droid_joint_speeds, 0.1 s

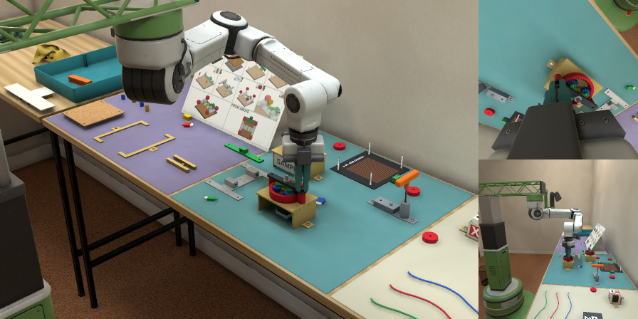R joints -31 89 105 123 -81 -78 39, 622 -159 110, 0 0 -100, -74 67 0, 7. Torso joints 459. Base. Camera -407 -1126 934, 57 67 -47, 75 -66 -3

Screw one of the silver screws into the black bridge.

[0.04, 0.09, 0.06, 0.00, -0.05, 0.09, 1.98, 1.00, -0.002, 0.000, 0.000, 0.00]
